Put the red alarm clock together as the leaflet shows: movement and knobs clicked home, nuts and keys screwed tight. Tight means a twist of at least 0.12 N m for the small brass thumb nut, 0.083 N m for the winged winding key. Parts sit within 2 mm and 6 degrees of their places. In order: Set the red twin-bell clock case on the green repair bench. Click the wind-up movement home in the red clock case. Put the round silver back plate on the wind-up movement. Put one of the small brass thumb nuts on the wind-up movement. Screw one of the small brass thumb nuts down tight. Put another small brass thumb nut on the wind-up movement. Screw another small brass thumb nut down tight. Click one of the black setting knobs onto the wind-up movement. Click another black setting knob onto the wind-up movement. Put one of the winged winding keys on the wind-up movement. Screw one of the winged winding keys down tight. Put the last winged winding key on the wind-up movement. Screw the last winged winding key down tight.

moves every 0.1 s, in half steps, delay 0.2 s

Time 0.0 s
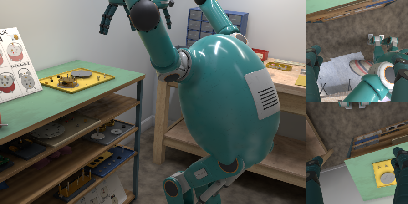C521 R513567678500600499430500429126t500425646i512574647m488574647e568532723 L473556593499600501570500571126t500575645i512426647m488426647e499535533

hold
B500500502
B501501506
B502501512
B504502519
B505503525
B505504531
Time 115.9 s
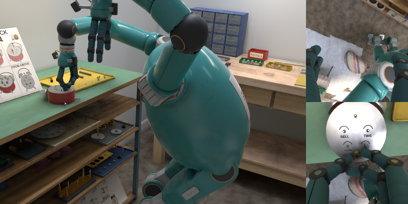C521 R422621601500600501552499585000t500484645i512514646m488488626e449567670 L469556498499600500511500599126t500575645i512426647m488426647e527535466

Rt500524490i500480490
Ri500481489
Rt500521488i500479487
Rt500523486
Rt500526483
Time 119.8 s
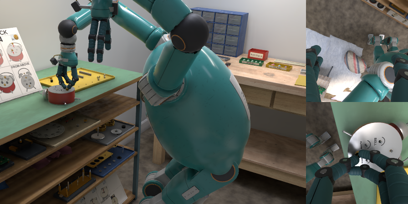C521 R423621602500600500438499579000t500496642i512511644m488491627e457544666 L470556498499600500511500599126t500575645i512426647m488426647e527535466

R501502494500568500500e504486486
hold
R500502500498504498500
hold
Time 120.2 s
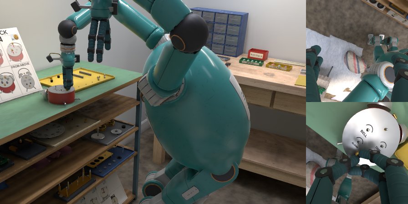C521 R423621601500600501474499597000t500496643i512511644m488491627e458541663 L470556498499600500511500599126t500575645i512426647m488426647e527535466

R500502500500500500500
hold
Rt500506496i500495497
Rt500480503i500510499
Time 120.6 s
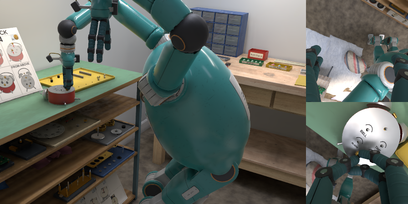C521 R423621601500600501474499597000t500496643i512511644m488491627e458541663 L470556498499600500511500599126t500575645i512426647m488426647e527535466

Rt500478502i500512498
Rt500482503i500513499
Rt500497501i500503502
Rt500506501i500496504
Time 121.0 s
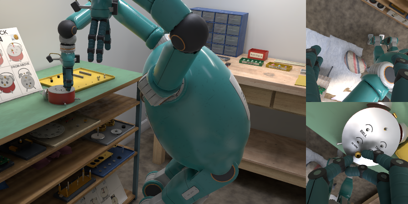C521 R423621601500600501474500597010t500477645i512521642m488486625e458541663 L469556498499600500511500599126t500575645i512426647m488426647e527535466

Rt500508500i500493503
Rt500506499i500494502
Rt500504499
Rt500503499
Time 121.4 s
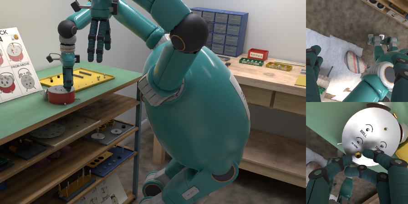C521 R423621601500600500474500597000t500485645i512516646m488486625e458541663 L469556498499600500511500599126t500575645i512426647m488426647e527535466

Rt500501500
Rt500499500
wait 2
R500494500t500501500
R500488500500494500500
R499490504500456500500
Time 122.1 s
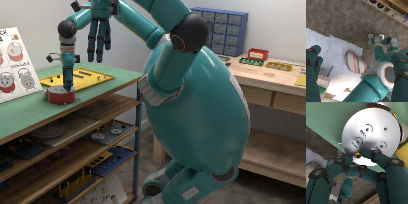C521 R423621601500600501474500597000t500483645i512515646m488486625e458541664 L469556498499600500511500599126t500575645i512426647m488426647e527535466

R499494510500414500500e496516518
R497498510500394498500e494520517
R495498505500390498500e492524515
R494500503500388500500
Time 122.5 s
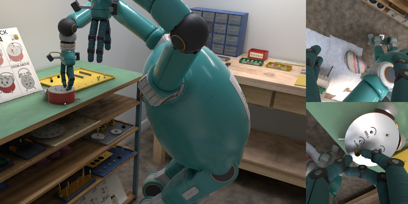C521 R422619603500600500437500577000t500483646i512515646m488486625e458543666 L469556498499600500511500599126t500575645i512426647m488426647e527535466

R494500501500388500500e489526509
R494502499500388500500
R494502499500388500500e492518503
R494500499500388500500
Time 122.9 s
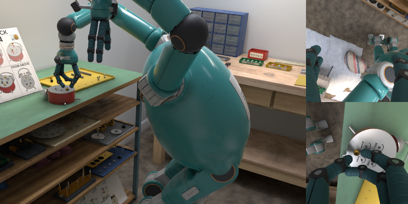C521 R421619603500600500400500506000t500483646i512515646m488486625e455549669 L469556498499600500511500599126t500575645i512426647m488426647e527535466

R496498497502388500500
R497502496502390500500e490520499
R497502496500388500500
R497500494500390498500
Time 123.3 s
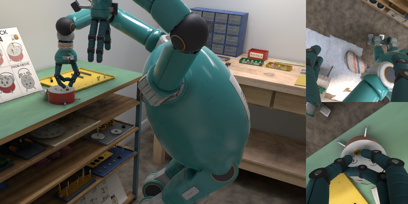C521 R420619603500600500429500430000t500483646i512515646m488486625e453554669 L469556498499600500511500599126t500575645i512426647m488426647e527535466

R499500494502390500500e492516497
R501500494502388500500
R503500496500388500500e496514501
R501500496500390500500
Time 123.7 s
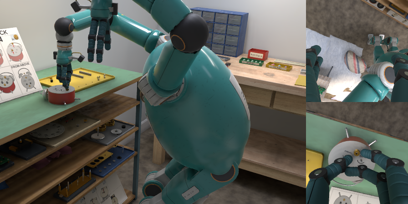C521 R420619601500600500514500401000t500483646i512515646m488486625e452558669 L469556498499600500511500599126t500575645i512426647m488426647e527535466

R503500496500390500500
R505500495502388500500e494514497
R504500497502388500500
R506500497500388500500e496508497
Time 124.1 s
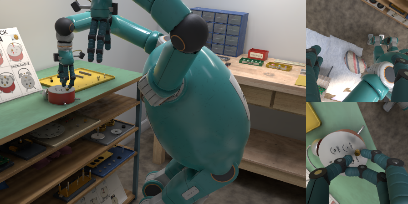C521 R420619601500600500576500434000t500483646i512515646m488486625e450561669 L469556498499600500511500599126t500575645i512426647m488426647e527535466

R506502499500388498500
R506500501502390500500
R506500503500390500500e497512504
R506500503500388500500
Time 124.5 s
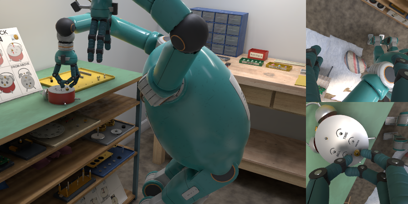C521 R421619600500600500599500512000t500483646i512515646m488486625e450564669 L470556498499600500511500599126t500575645i512426647m488426647e527535466

R503502504500396500500
R502508502500436500500
R500508500500476500500
R500508500
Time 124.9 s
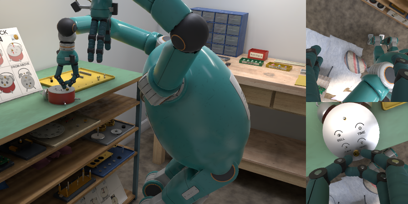C521 R422619601500600500563500577000t500483646i512515646m488486625e449567670 L469556498499600500511500599126t500575645i512426647m488426647e527535466

R500508500
hold
hold
hold
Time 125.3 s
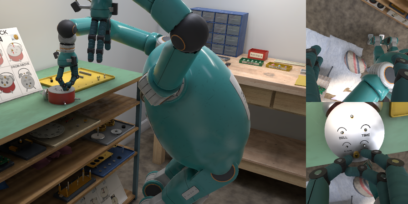C521 R422621601500600500560500580000t500483646i512515646m488486625e449568670 L469556498499600500511500599126t500575645i512426647m488426647e527535466

Rt500521492i500480490
Rt500524489i500479489
Rt500522490i500481489
Rt500526484i500479487
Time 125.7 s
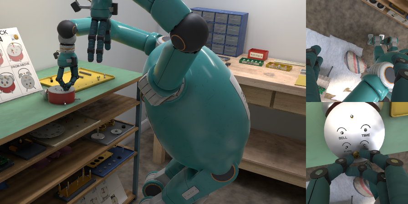C521 R422621601500600500560500580000t500491644i512508643m488488626e449568670 L469556498499600500511500599126t500575645i512426647m488426647e527535466

R500502500t500528480
hold
Ri500477486
hold
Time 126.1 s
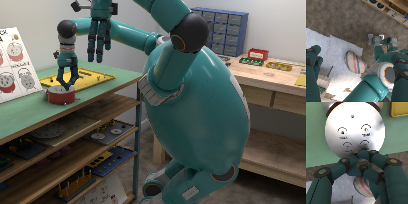C521 R422621601500600500560500580000t500495643i512510643m488489626e449568670 L469556498499600500511500599126t500575645i512426647m488426647e527535466

hold
hold
R498508498500512500500
R497512496500528500500
R495512495500560500500e499496494
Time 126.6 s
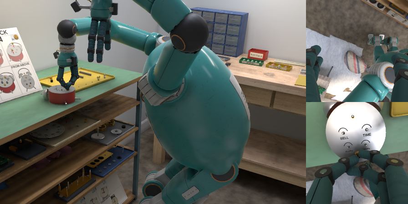C521 R422621601500600500562500578000t500495643i512511644m488489626e449568670 L470556498499600500511500599126t500575645i512426647m488426647e527535466

R492512497500592500500e501488494
R492512499498608500500e502488498
R494512499498610500500e502492500
R494510499498612500500e502494500
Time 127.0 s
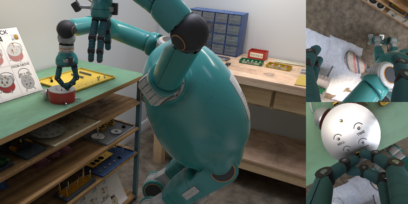C521 R421621600500600500595500530000t500496642i512512643m488489627e449565669 L470556498499600500511500599126t500575645i512426647m488426647e527535466

R494510501498612500500e502494500
R494510501498610500500e502490498
R496510501498612500500e504490503
R497510504500612500500e504488501
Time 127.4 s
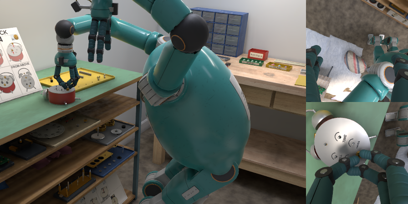C521 R420621601500600500587500451000t500496642i512512643m488489627e450563669 L470556498499600500511500599126t500575645i512426647m488426647e527535466

R497510506500612500500e506486503
R499510506500610502500
R499510506500610502500
R499510506500612500500e506488503
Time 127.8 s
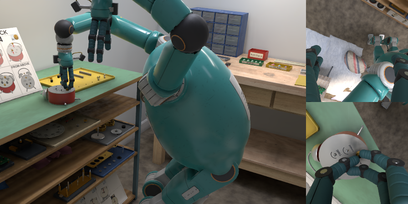C521 R420621602501600500533500406000t500496642i512512643m488489627e451560670 L470556498499600500511500599126t500575645i512426647m488426647e527535466

R501510504500612500500e506484501
R501510504500612500500e506484501
R501510504500612500500e506486501
R504510503500612500500e506484499
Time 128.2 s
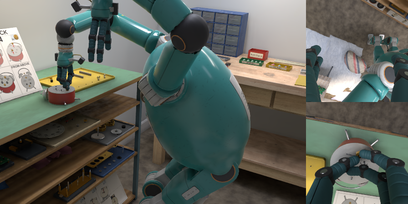C521 R421621603500600500454500411000t500496642i512512643m488489627e453556670 L470556498499600500511500599126t500575645i512426647m488426647e527535466

R504510503500612500500e506482497
R504510503500612500500e507482495
R502510500502612500500e505484493
R502510500502612500500e505482491
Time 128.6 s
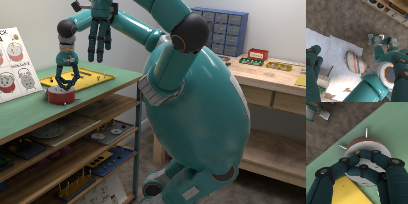C521 R422621603500600499404500473000t500496642i512512644m488489627e454552670 L470556498499600500511500599126t500575645i512426647m488426647e527535466

R502510500500612500500e507478491
R502510500500612498500e506480489
R500510498500612498500e506480487
R500506498500610498500e506480485
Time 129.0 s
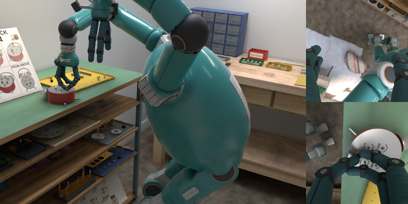C521 R423621602500600499420500560000t500496642i512512644m488489626e456547668 L470556498499600500511500599126t500575645i512426647m488426647e527535466

R500502498500604500500
R500502500500568500500
hold
hold
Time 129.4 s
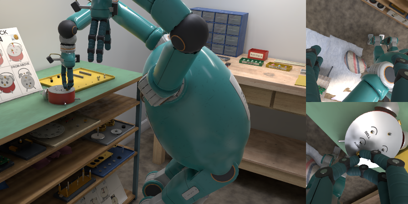C521 R423621601500600500474500596000t500496642i512512644m488489627e457543665 L469556498499600500511500599126t500575645i512426647m488426647e527535466

hold
Rt500490502i500505501
Rt500478503i500508501
Rt500479503i500511502
Rt500489502
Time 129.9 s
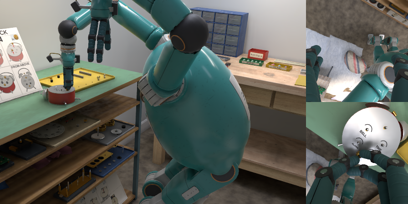C521 R423621601500600500478500598000t500494642i512512643m488488626e457543665 L469556498499600500511500599126t500575645i512426647m488426647e527535466

Rt500504500i500500502
Rt500509499i500495501
Rt500508499i500493501
Rt500503500
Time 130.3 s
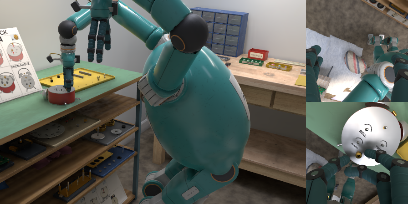C521 R423621601500600500478500598005t500481645i512521646m488486625e457543665 L469556498499600500511500599126t500575645i512426647m488426647e527535466

Rt500500501
hold
hold
R500492500
R500486500500494500500
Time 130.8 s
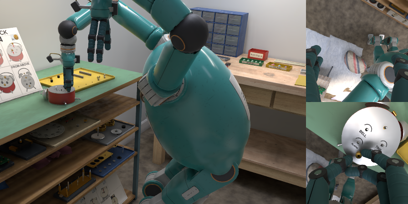C521 R423621601500600500478500598001t500483646i512515647m488487625e457543665 L469556498499600500511500599126t500575645i512426647m488426647e527535466

R499488506500454500500
R498494512502412498500e496514514
R497498510502392498500e494518513
R495498505500388500500e491522509
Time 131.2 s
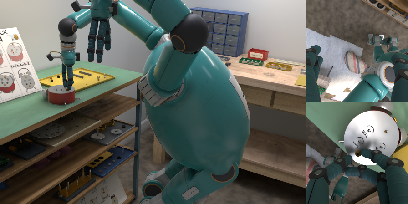C521 R423619603500600500439500579001t500483646i512515647m488487625e457545667 L469556498499600500511500599126t500575645i512426647m488426647e527535466

R494500503500388500500
R494500501500388500500
R494502501500386498500e491522505
R494502501502388498500
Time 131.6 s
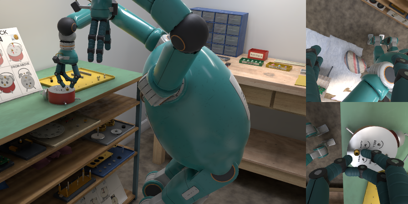C521 R421619603500600500400500508001t500483646i512515647m488487625e455550669 L469556498499600500511500599126t500575645i512426647m488426647e527535466

R494500497500388500500
R495500495500388500500e492518501
R496500497500386500500
R497500496500386500500
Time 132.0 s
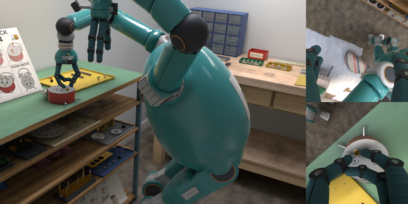C521 R420619603500600500428500431001t500483646i512515647m488487625e453554670 L469556498499600500511500599126t500575645i512426647m488426647e527535466

R497502494500388500500e492516497
R499500494502388500500
R501498494502388500500
R503500494500388498500e494514497
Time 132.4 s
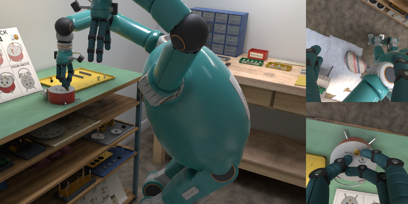C521 R420619602500600500503500400001t500483646i512515647m488487625e452558669 L469556498499600500511500599126t500575645i512426647m488426647e527535466

R503502494500388498500
R503500494500386500500
R504500497500386500500e496514501
R506500499500388500500
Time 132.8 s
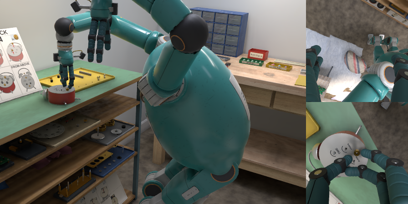C521 R420619601500600500569500428001t500483646i512515647m488487625e450562669 L469556498499600500511500599126t500575645i512426647m488426647e527535466

R506500499502388500500
R506502499502388500500e496514499
R506500501500388500500
R506500503500388498500e499508504
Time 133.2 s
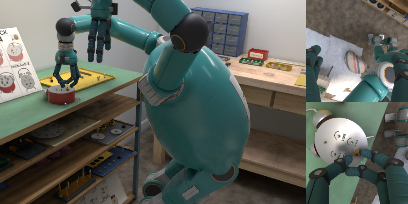C521 R422619600500600500600500503001t500483646i512515647m488487625e449565669 L469556498499600500511500599126t500575645i512426647m488426647e527535466

R503500504500388498500
R504500503500394500500
R502506502500434500500
R502512500500476500500
